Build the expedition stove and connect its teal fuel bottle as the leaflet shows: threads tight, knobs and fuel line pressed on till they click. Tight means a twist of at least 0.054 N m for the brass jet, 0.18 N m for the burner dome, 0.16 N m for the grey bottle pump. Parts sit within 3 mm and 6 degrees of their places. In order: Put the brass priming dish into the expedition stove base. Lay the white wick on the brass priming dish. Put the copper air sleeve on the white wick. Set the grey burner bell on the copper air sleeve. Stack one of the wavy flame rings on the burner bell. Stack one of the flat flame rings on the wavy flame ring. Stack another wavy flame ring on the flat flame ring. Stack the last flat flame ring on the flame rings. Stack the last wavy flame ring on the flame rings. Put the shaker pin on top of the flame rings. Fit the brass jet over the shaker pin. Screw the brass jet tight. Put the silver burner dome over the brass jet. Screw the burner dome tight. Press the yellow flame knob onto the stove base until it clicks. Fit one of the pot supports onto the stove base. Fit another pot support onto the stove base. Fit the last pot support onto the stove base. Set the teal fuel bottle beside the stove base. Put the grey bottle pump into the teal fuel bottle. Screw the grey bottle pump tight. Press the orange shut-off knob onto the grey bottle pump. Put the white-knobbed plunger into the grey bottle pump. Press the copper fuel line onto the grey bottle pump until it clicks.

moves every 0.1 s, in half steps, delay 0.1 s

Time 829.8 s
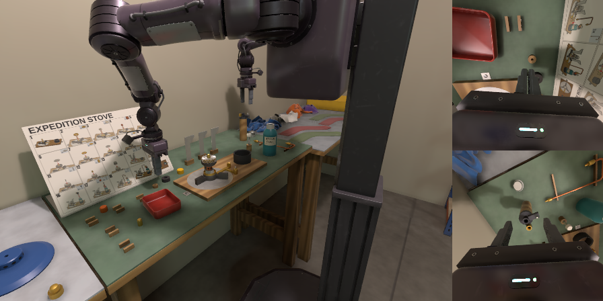C521 R526555568500600500552500415062e591467538 L437592440499600500436500576003e447482378

L579452511
L579454511
L582458512e501482519
L583460511
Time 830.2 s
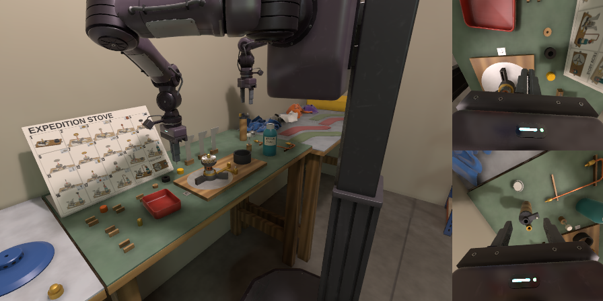C521 R527555568500600500552500415062e591467538 L454581443499600500436500576003e447478377

L583460511
L583464509
L574472510
L561484509
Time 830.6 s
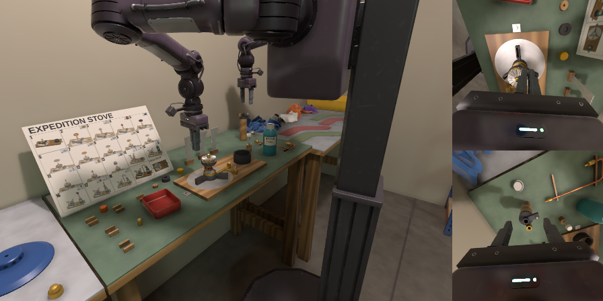C521 R527555568500600500552500415062e591467538 L473573446499600500436500576003e448475383

L536504504
L512518498
L500514496
hold
